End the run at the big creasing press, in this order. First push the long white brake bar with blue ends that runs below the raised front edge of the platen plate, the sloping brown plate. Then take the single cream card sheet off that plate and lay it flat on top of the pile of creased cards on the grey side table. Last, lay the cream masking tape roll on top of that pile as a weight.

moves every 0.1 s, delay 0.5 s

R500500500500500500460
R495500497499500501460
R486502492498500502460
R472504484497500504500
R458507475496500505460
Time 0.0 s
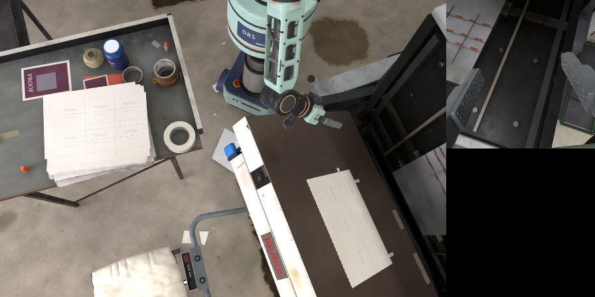C573 R580767355575566504457544579080e534657417

R448509468494499507460
R441511464493499508469
R439511463493499508500
R438512463493500507500
R438512463494500506500
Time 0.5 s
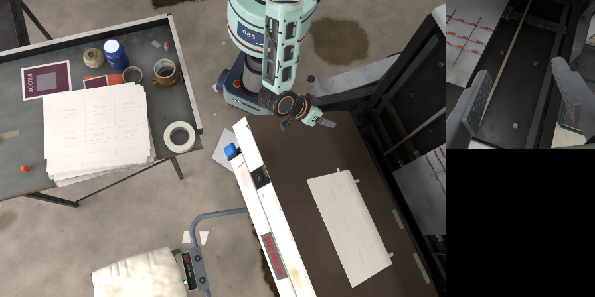C573 R575767352573568502456544578034e532659415

R438513463494499506500
R439514463494499505500
R440515463493499505500
R440517463493499504500
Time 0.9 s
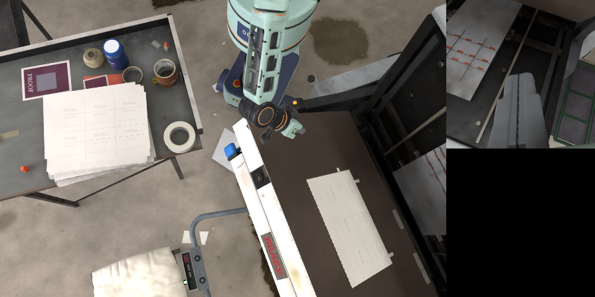C573 R557771340567574498452546574000e526664410

R440518464493499503500
R441519464494499502500
R441520464494499501500e472552481
R443522464493499500500e471559481
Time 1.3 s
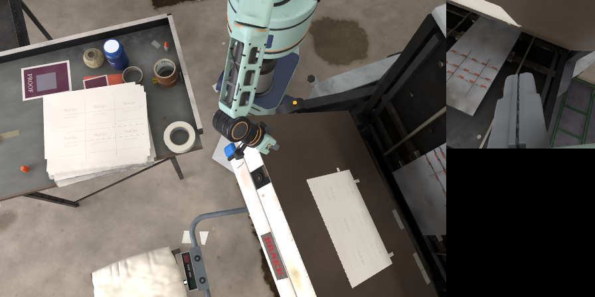C573 R537775328563578494448548571000e519674404

R444524464493499499500
R454532468492499499500
R468541473490498499500
R494546485490498499500
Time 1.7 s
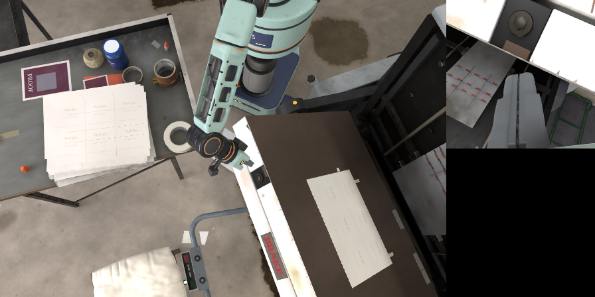C573 R518781317560579489445551567000e510688398

R519545497491498499500
R532536506493499500500
R533527510495500500500
R523517508
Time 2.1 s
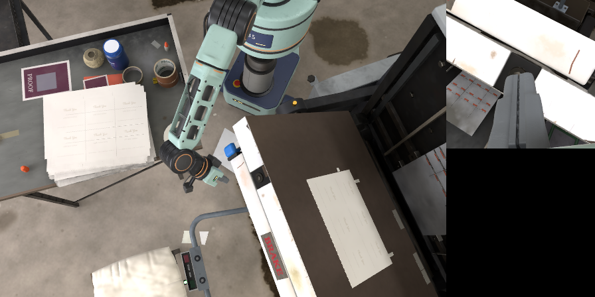C573 R501789305561578484445556562000e501709393

R513509505
hold
hold
hold
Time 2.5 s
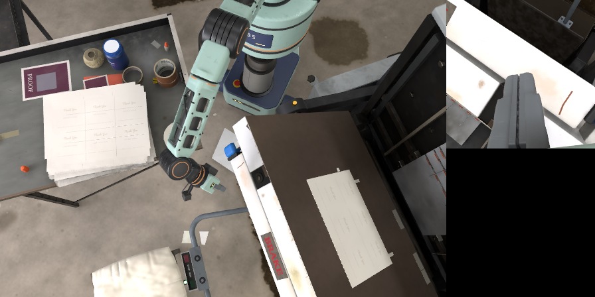C573 R505803304562575478444562555000e501712393

hold
R507505503
R513510505
R522517508
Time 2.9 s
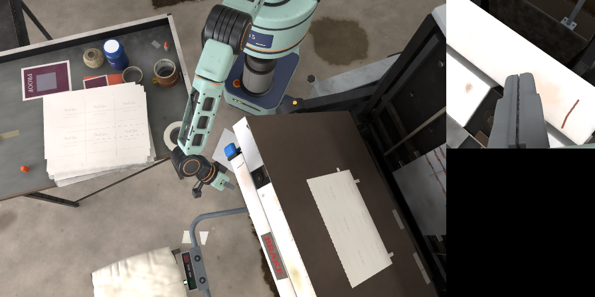C573 R509806305562575477444563554000e502710393

R525519509499499501500
R524518509
R519515507
R516512506500500500500
R514511505
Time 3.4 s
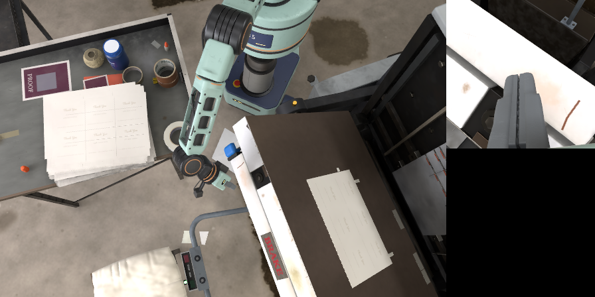C573 R512808306562575477444563554000e503709392

R514510505
R516511506
R520515507
R522516508
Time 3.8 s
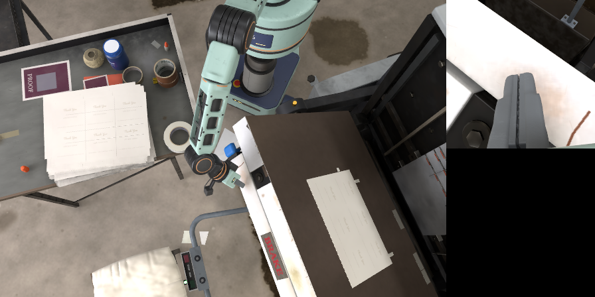C573 R519815309562575477443563553000e504709392

R519514507
hold
hold
hold
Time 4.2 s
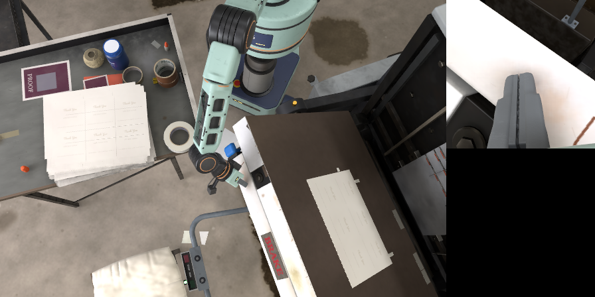C573 R521816310561575476443563553000e505708392

R508502503501498501540
R501493501500496504540
R490478498499493508540
R484464496498491512540
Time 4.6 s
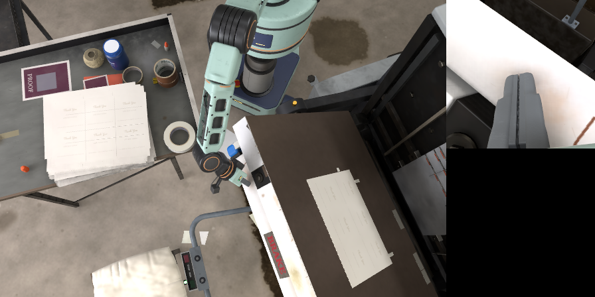C573 R523817310561576475443563553000e505708392

R489453496497489515540e524465504
R493447496496488518540
R510446499496487520538
R525448503496487521500
R536450505495487521500
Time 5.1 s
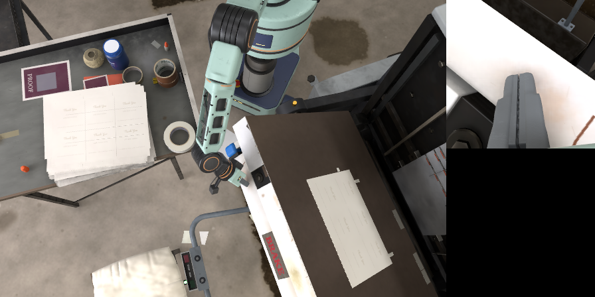C573 R520814309558579477438560550011e507704392

R539452506495487520500
R542455507495487520500
R543460507495487520500
R543468507495487521500
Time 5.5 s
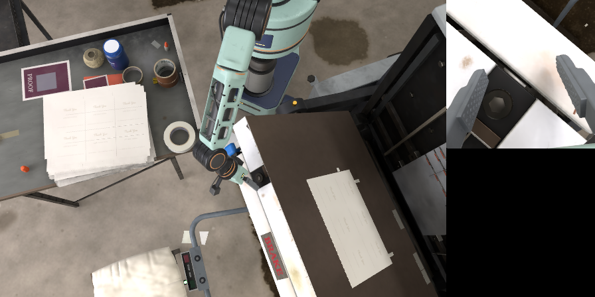C573 R520798309544588481421548539080e519689395

R543477507495488521500
R543488506495487521500
R544498506495487520500
R544508506495487520500
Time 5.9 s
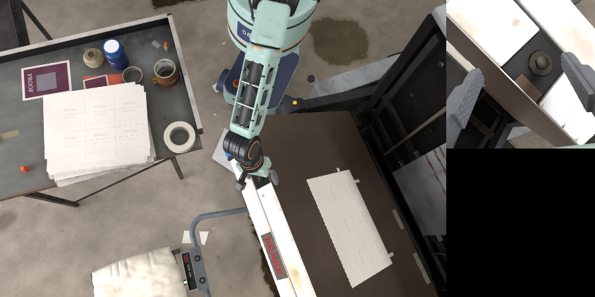C573 R532783310526595481408530524080e536674401

R544516506495488520500
R544524506495488521500
R545530505495487521500
R545533505495487521500
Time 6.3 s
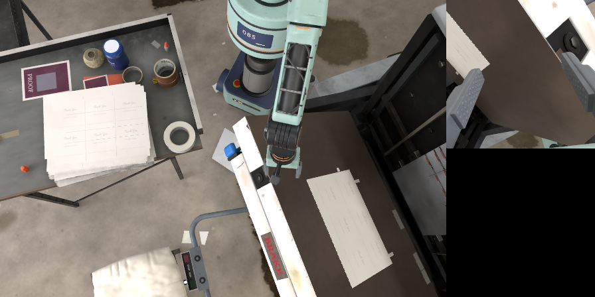C573 R546776312507597477401509509080e553668407

R545535505495487520500
R544534506495487520500
R541534506495488519500
R535533504496489518500
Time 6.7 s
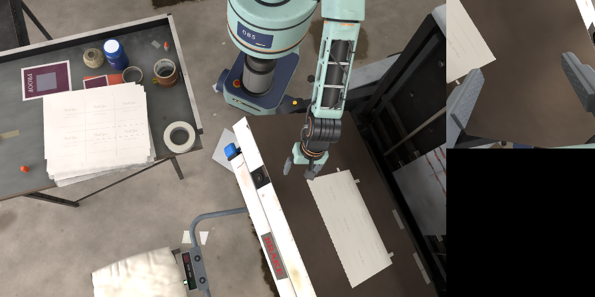C573 R560781314489595472401487496080e572671409

R528533503496491515500e553546514
R518535501497492512500
R510538501497494510500
R503537500498495508500
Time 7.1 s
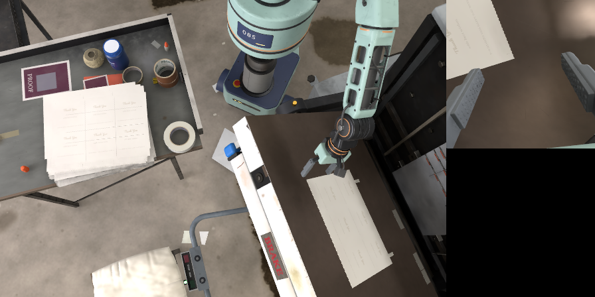C573 R574792316472589464408465483080e594683413

R500532499498496506500
R499521499
hold
hold
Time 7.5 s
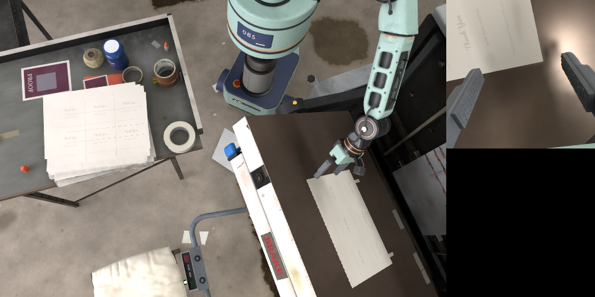C573 R583803316462582458417449475080e609697416

hold
hold
hold
R498499499
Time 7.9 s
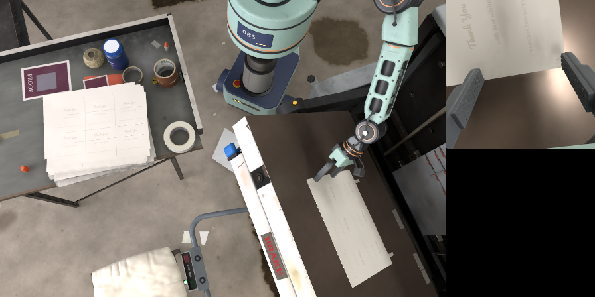C573 R583813316459579455422444473080e613705416

R497499497
R495499495
R495499494
R495499494500499500500
R496499494
R495499494
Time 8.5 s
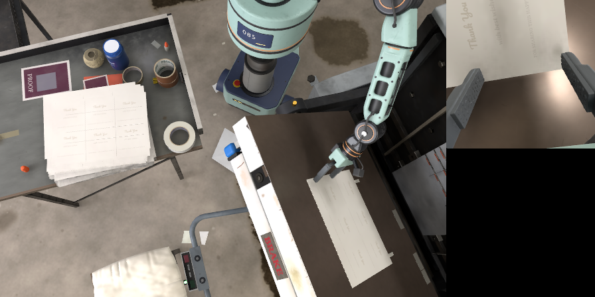C573 R583813316459579454422444473080e613706416

R495499494499499500500
R495500495
R495501496
R494502497
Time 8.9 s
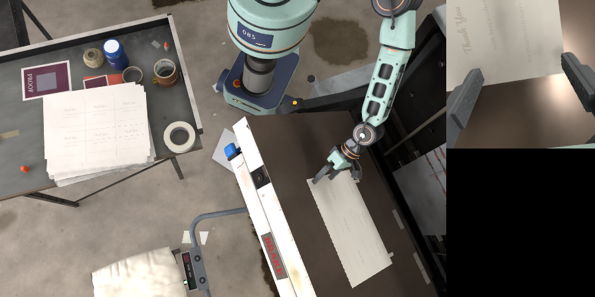C573 R582813314459579454422444473080e611706414

R494502497
R493502498
R494502498
R493503498
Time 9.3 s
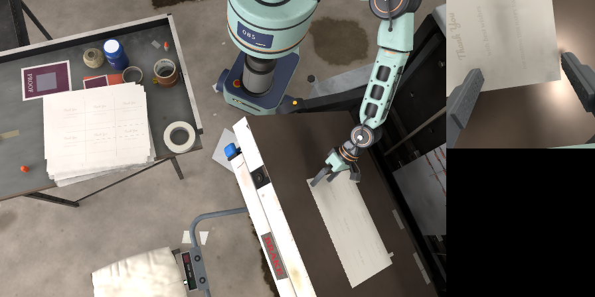C573 R580813312459579453422443472080e610706413

R493503498
R493503498
R500500501
hold
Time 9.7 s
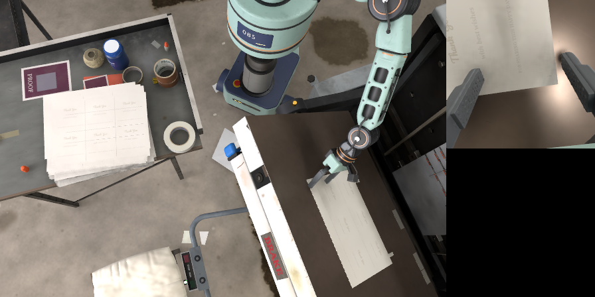C573 R578814311459578453422443472080e609707412

R501500501
hold
hold
hold
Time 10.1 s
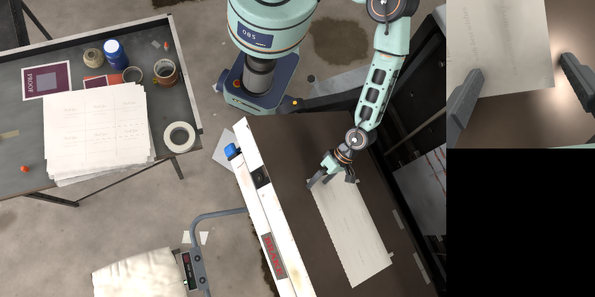C573 R577815311459578453423443472078e609707411

R499500500
R499502500
R500503500
R503505501
R505507502
R506508503
R506507502
hold
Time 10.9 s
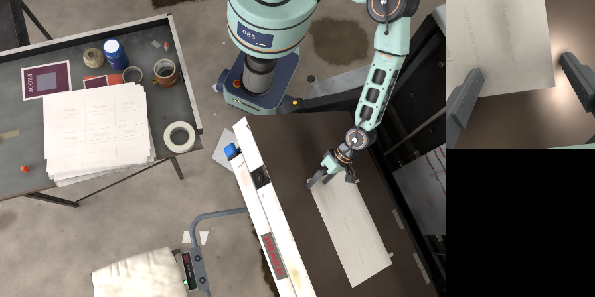C573 R577815311459578453423443473080e609707412

hold
hold
R502504500501500498500
Re492494495
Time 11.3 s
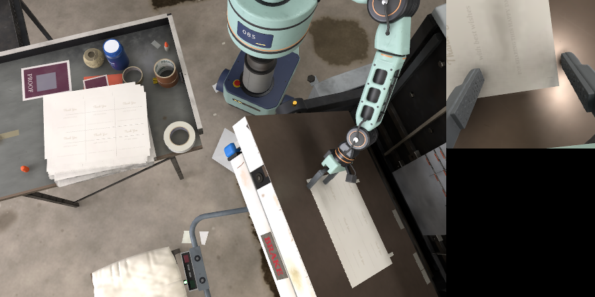C573 R578816311458578453423442473080e610709412

hold
R502503500e489491493
R503502500e491492495
R504499500
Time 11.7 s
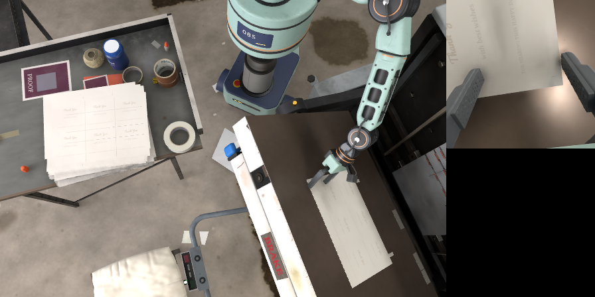C573 R578816311458577453423442473080e611710413

R506497501
R508495502
R511492503
R513490503
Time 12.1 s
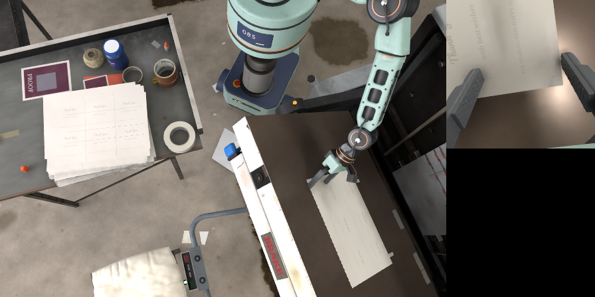C573 R578816311458578453423442473080e609708411

R516489504
R518489505
R519490505
R520491506
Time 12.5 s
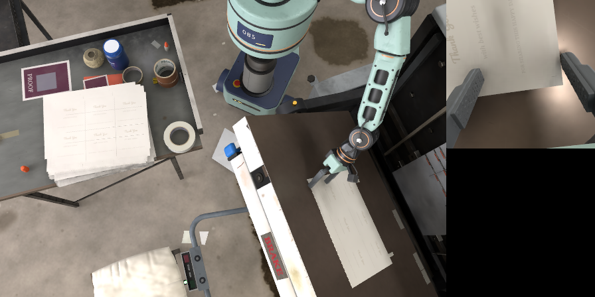C573 R579814312458578453423443473080e608706412

R521492506
R520493506
R519493506
R518495506
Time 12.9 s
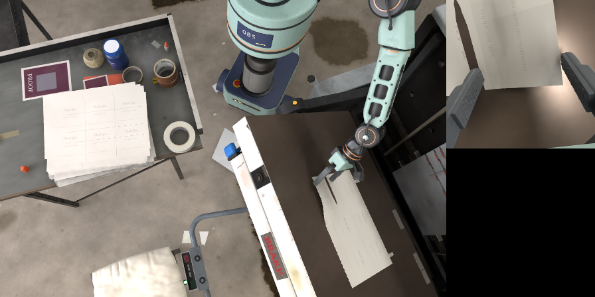C573 R584811313458578453423442473080e610704414

R518496506
R515498506500500499500
R510499504502500495500
R505501502504500490500
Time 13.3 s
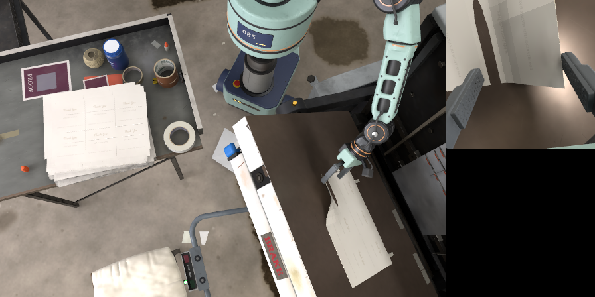C573 R590808315459578453422443473080e612702417

R500501500505500485500
R497502498506500482500
R494503496507500481500
R491504493507500481500
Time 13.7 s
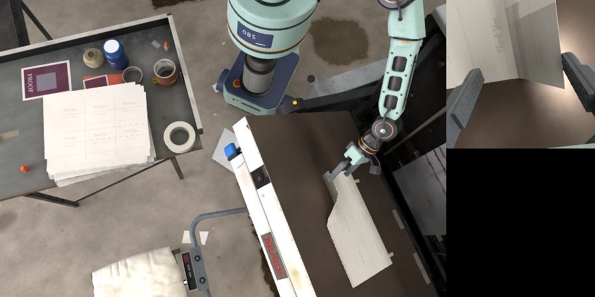C573 R595808317460579454422444473080e613701419

R488505490507500481500
R489504489506500482500
R490503490505500485500
R492502492503500489500
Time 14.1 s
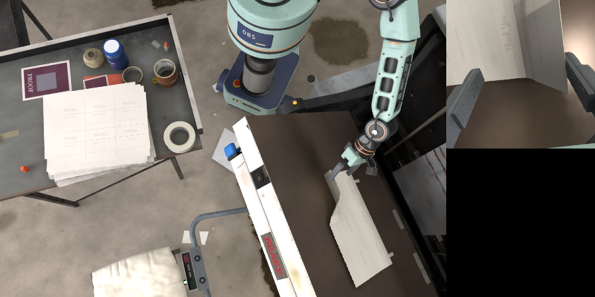C573 R595808316475587459413461470080e602693412

hold
hold
hold
R500500500
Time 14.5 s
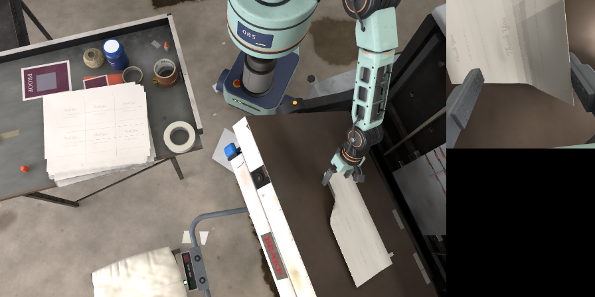C573 R591810313492593465407480468080e583689402

R499500500
hold
hold
R499499500500500500460
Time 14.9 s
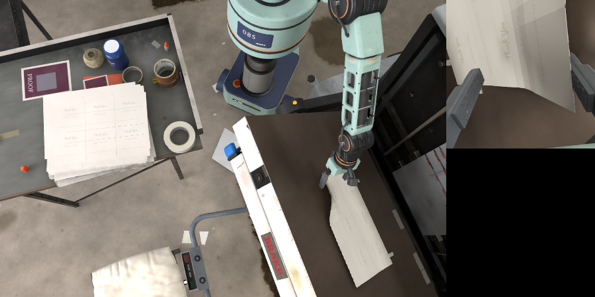C573 R590810312497594466407486467080e578689399

R500499500500499500460
R501499500500499500460
hold
R501500501500500500460
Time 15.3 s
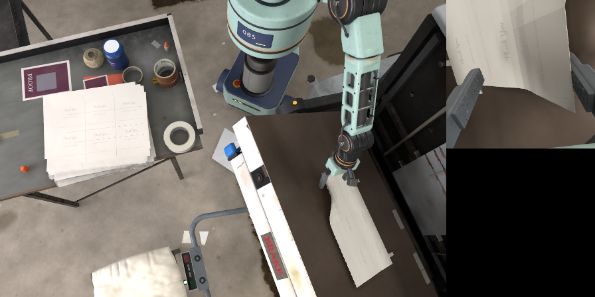C573 R590811312497594466406486468080e578689399

R500500501500500500460
R500500501500500500461
hold
hold
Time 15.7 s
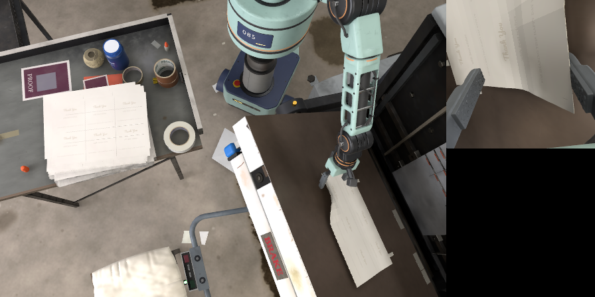C573 R590810312497594466407486467060e577689399

hold
R500497501500500499500
R502492502501500496500
R503485501503500493500
